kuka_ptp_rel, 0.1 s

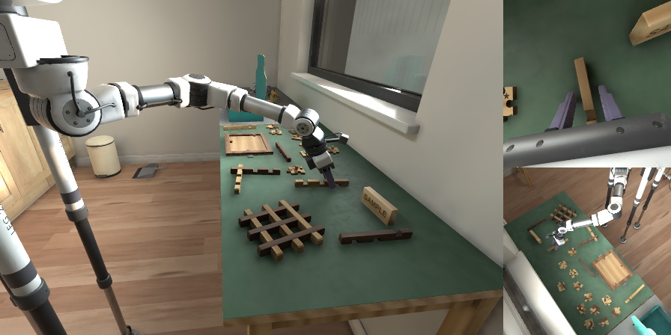R joints -41 90 102 80 101 55 -31, 931 -7 839, 44 -10 -89, -22 -98 0, 39. Torso joints 634. Base. Camera 483 -647 1254, 24 86 -45, 96 -26 1

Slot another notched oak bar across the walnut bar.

GRIP(0.0)
